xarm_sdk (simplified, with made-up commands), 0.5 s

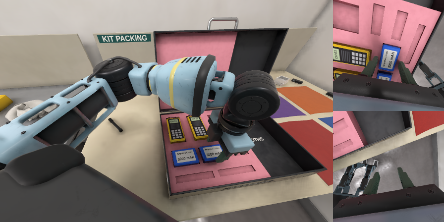R 381 -306 161, 0 0 -100, 42 -91 0, 50. L 426 -35 94, 0 1 -100, -84 -53 -1, 57. Base. Head 25 44. Camera 210 34 424, 65 30 -70, 42 -91 0
right.set_servo_cartesian([380.9, -305.7, 160.8, 179.9, -0.2, 25.0])
right.set_gripper_position(388)
left.set_servo_cartesian([426.3, -35.4, 94.2, -179.6, 0.1, -57.7])
left.set_gripper_position(442)
base.move(0.0, 0.0, 0.0)
head.move(24.8, 44.5)

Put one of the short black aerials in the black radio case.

right.set_servo_cartesian([380.8, -305.7, 160.8, 179.9, -0.3, 25.0])
left.set_servo_cartesian([416.6, 33.6, 128.1, -179.5, 0.0, -64.9])
left.set_gripper_position(418)
